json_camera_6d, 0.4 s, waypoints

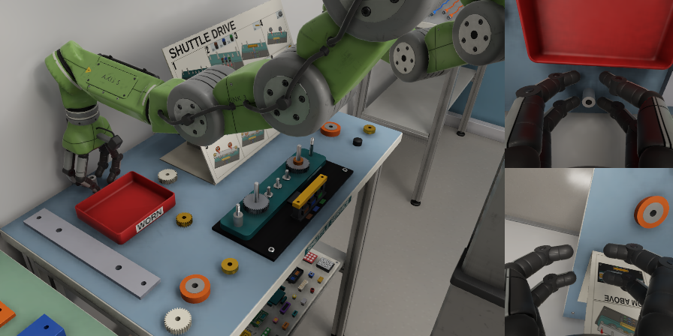R 192 -229 1265, -2 80 60, -34 56 -76, 32, tips 18 -24 131, 18 24 131, -18 24 131, -18 -24 131. L -323 24 1007, -3 80 60, -57 48 -67, 22, tips 18 19 146, 18 -18 146, -18 -19 146, -18 19 146. Base. Camera 1530, 2 -80 -59
{"right": {"position": [0.192, -0.229, 1.265], "rotation": [0.942, 0.217, -0.257, -0.336, 0.559, -0.758], "gripper": 0.032, "thumb": [0.018, -0.024, 0.131], "index": [0.018, 0.024, 0.131], "middle": [-0.018, 0.024, 0.131], "ring": [-0.018, -0.024, 0.131]}, "left": {"position": [-0.323, 0.024, 1.007], "rotation": [0.822, 0.358, -0.443, -0.569, 0.481, -0.667], "gripper": 0.022, "thumb": [0.018, 0.019, 0.146], "index": [0.018, -0.018, 0.146], "middle": [-0.018, -0.019, 0.146], "ring": [-0.018, 0.019, 0.146]}, "base": [0.000, 0.000, 0.000]}

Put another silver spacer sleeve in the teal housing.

{"right": {"position": [0.192, -0.229, 1.265], "rotation": [0.942, 0.217, -0.257, -0.336, 0.559, -0.758], "gripper": 0.031, "thumb": [0.018, -0.023, 0.132], "index": [0.018, 0.023, 0.131], "middle": [-0.018, 0.024, 0.131], "ring": [-0.018, -0.024, 0.131]}, "left": {"position": [-0.323, 0.025, 1.008], "rotation": [0.821, 0.359, -0.443, -0.570, 0.481, -0.667], "gripper": 0.010, "thumb": [0.018, 0.013, 0.146], "index": [0.018, -0.012, 0.146], "middle": [-0.018, -0.012, 0.146], "ring": [-0.018, 0.014, 0.146]}, "base": [0.000, 0.000, 0.000]}
